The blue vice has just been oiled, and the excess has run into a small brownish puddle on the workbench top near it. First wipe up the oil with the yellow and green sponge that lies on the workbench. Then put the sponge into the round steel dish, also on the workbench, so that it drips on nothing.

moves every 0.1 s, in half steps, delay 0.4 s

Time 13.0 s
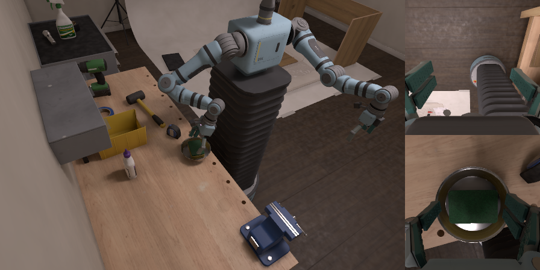C546 R506729456466594491476500597106e472668486 L689702451500600500414500450120e659658501

R512494468498464501500
R514492467498464501505
R517492464499464503500
R520490457497464504500
R523486451493464504500
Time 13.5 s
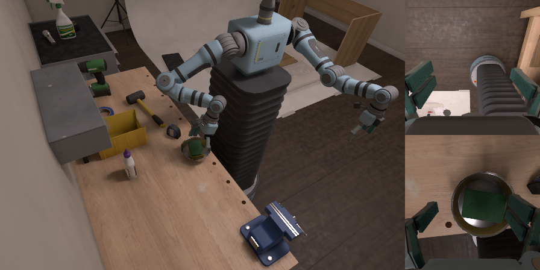C546 R509725449469594484454500589110e472667483 L689702451500600500414500450120e659658501

R529480444489466506504
R533478439490468507500
R534478436489468508500
R527482449489474506500
R520486462490482503500
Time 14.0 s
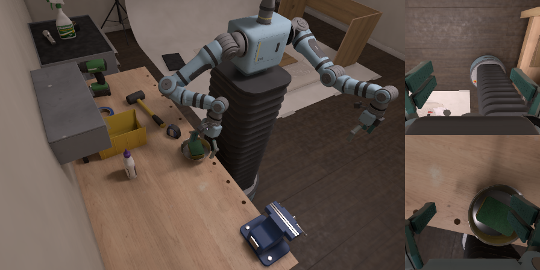C546 R514722438473592472427499569117e477674482 L689702451500600500414500450120e659658501

R511492478494490501500
hold
hold
R501500502497500499500
hold
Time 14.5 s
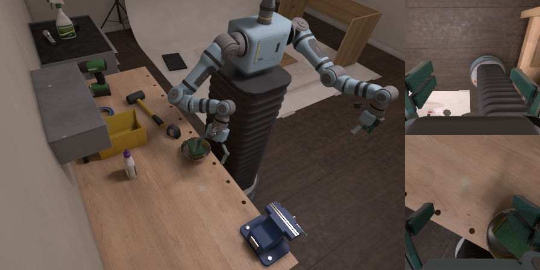C546 R520718424476589461414499550119e486682479 L689702451500600500414500450120e659658501

hold
hold
hold
hold
hold
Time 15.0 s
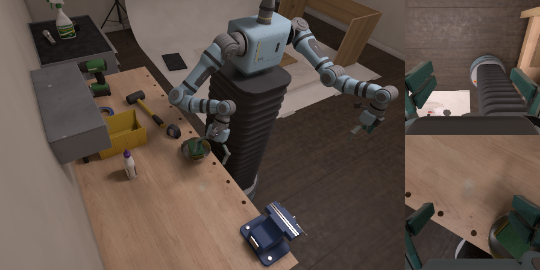C546 R521718424476588459413500550119e486682480 L689702451500600500414500450120e659658501

hold
hold
hold
hold
hold
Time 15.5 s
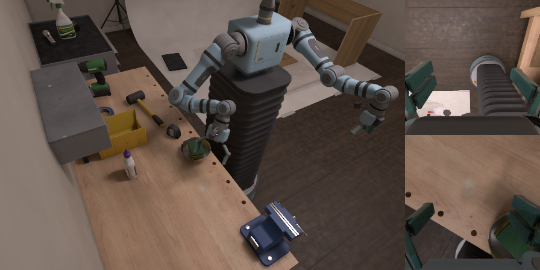C546 R521718424476588459413500550119e486682480 L689702451500600500414500450120e659658501

hold
hold
hold
hold
hold
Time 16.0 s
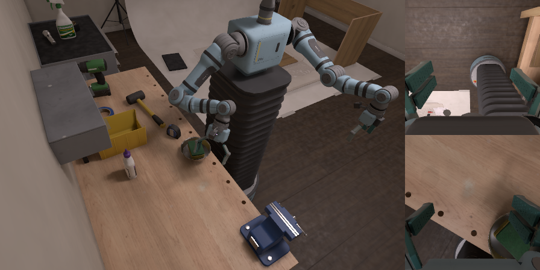C546 R521718424476588459413500550119e486682480 L689702451500600500414500450120e659658501

hold
hold
hold
hold
hold
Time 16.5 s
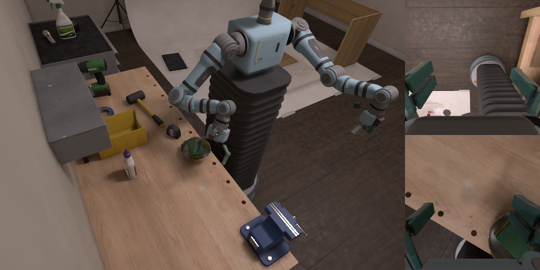C546 R521718424476588459413500550119e486682480 L689702451500600500414500450120e659658501

done
